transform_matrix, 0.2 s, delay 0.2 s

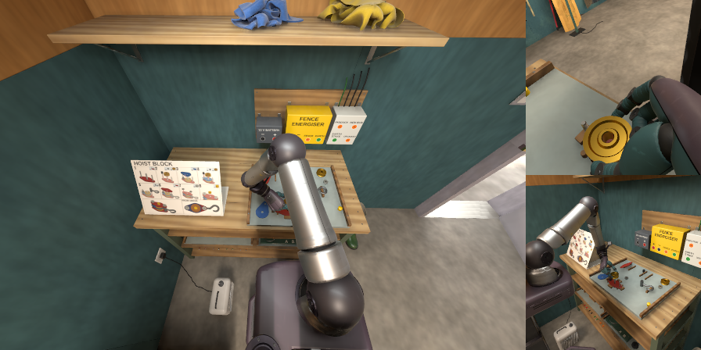R 465 42 103, 30 -65 -70, -91 -40 -2, 34, tips 15 14 124, 14 80 125, 6 45 63, -10 42 56, -22 42 50. Base. Camera 20 157 864, 63 2 -78, 3 -100 0
matrix: 0.270 -0.914 0.303 0.465 -0.642 -0.405 -0.651 0.042 0.718 -0.019 -0.696 0.103; gripper: 0.034; thumb: 0.015 0.014 0.124; index: 0.014 0.080 0.125; middle: 0.006 0.045 0.063; ring: -0.010 0.042 0.056; little: -0.022 0.042 0.050
base: 0.000 0.000 0.000

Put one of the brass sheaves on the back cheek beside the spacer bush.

matrix: 0.268 -0.914 0.305 0.465 -0.641 -0.406 -0.651 0.042 0.719 -0.021 -0.695 0.094; gripper: 0.019; thumb: 0.016 0.039 0.120; index: 0.017 0.056 0.121
